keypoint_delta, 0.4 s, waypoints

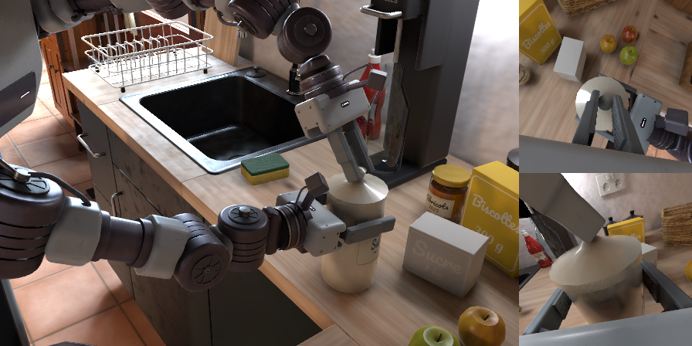R 168 470 689, 85 12 51, 51 0 -86, 89. L 154 406 673, 40 83 -39, -70 0 -71, 21. Camera 602, 0 51 86, 100 0 0

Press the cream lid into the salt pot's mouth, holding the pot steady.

R500500499504500492494499509 L500514501513501515484501485
